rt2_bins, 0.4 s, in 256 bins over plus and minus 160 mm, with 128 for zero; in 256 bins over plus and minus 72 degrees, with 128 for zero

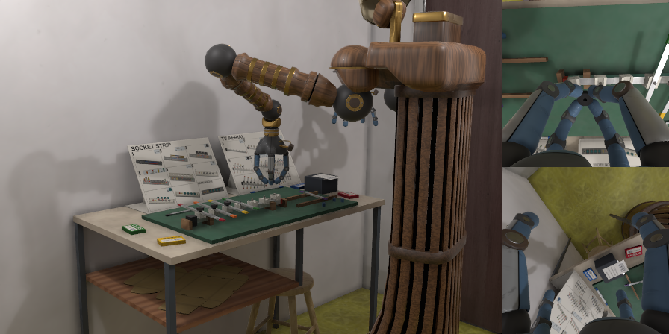R 450 -678 318, 0 0 -100, 0 100 0, 195, tips 0 -110 179, 109 0 179, 0 109 179, -109 0 179. L 503 41 136, 0 0 -100, -48 88 0, 21, tips 0 19 178, 20 0 178, 0 -21 178, -20 0 177. Base. Camera -612 1918 573, 53 -83 -17, -84 -54 0

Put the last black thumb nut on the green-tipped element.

0 128 128 128 128 128 128 0 128 128 128 128 128 128 128 128 128 128 128 128 143 181 126 128 127 158 247 128 128 128 128 128 128 128 128 128 128 129 127 128 128 128
